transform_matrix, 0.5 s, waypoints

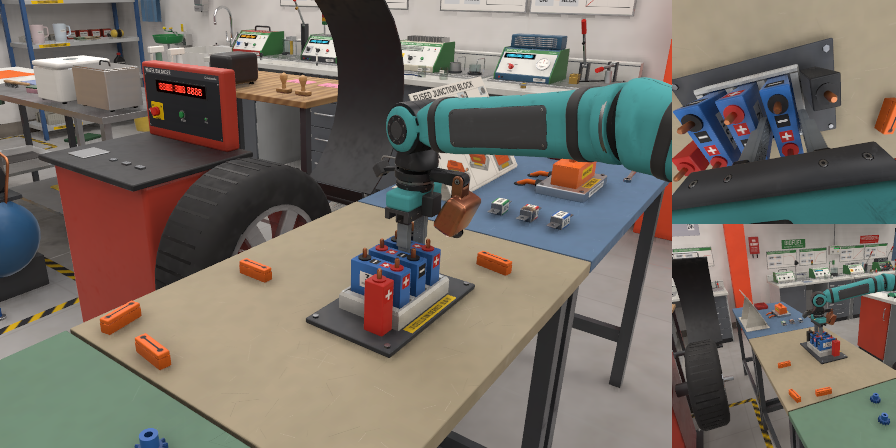R 658 -35 89, 0 0 -100, 27 -96 0, 40. Camera -43 648 528, 75 -55 -37, -59 -81 0
matrix: 0.963 0.268 0.000 0.658 0.268 -0.963 -0.002 -0.035 -0.001 0.002 -1.000 0.089; gripper: 0.040

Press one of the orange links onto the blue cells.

matrix: 0.961 0.276 -0.001 0.662 0.276 -0.961 -0.002 -0.025 -0.002 0.001 -1.000 0.153
